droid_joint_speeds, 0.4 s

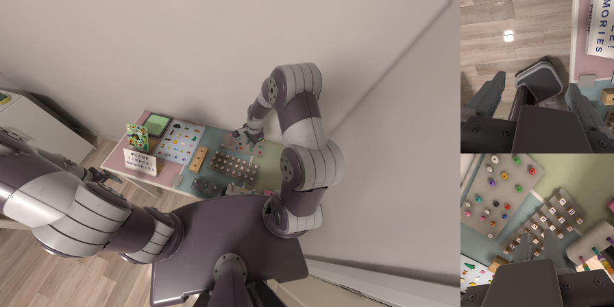R joints -2 22 33 98 1 26 65, 423 -176 185, 1 1 -100, -91 -42 -1, 21. L joints 52 11 30 110 0 29 -4, 263 445 235, 0 1 -100, 74 -68 0, 94. Torso joints 782. Base. Camera 7 -9 860, 49 -8 -87, -15 -99 0

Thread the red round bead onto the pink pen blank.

[0.40, 0.56, 0.01, -0.45, 0.01, -0.12, -0.40, 0.77, 0.00, 0.00, 0.00, 0.00, 0.00, 0.00, 0.00, 0.00, 0.000, 0.000, 0.000, 0.000]
